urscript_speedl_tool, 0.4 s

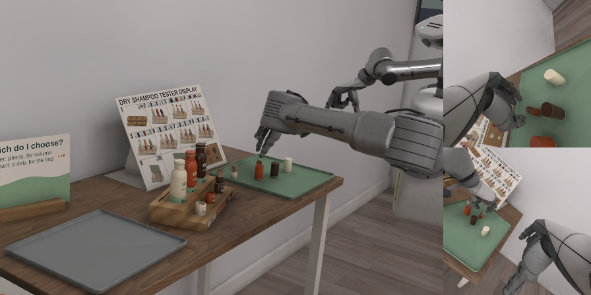R 449 444 1994, 0 100 1, -86 -1 52, 73, tips 9 -10 133, 16 112 134, 6 47 81, -11 44 71. L 181 571 1926, -35 94 6, 5 8 -100, 31, tips 15 -27 134, 25 -74 136, 6 -75 135, -11 -44 71. Base. Camera 1497, 2 28 96, 100 -7 0

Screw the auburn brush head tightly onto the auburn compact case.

speedl(in_tool([-0.042, -0.025, -0.003, 0.01, 0.01, 0.09]), a=5) # right
rq_move(76) # right
set_thumb([0.000, 0.000, 0.000]) # right
set_index([0.000, 0.000, 0.000]) # right
set_middle([0.000, 0.000, 0.000]) # right
set_ring([0.000, 0.000, 0.000]) # right
speedl(in_tool([0.002, -0.010, 0.001, 0.02, -0.03, 0.07]), a=5) # left
rq_move(179) # left
set_thumb([0.000, 0.000, 0.000]) # left
set_index([0.000, 0.000, 0.000]) # left
set_middle([0.000, 0.000, 0.000]) # left
set_ring([0.000, 0.000, 0.000]) # left
set_base([0.000, 0.000, 0.000])
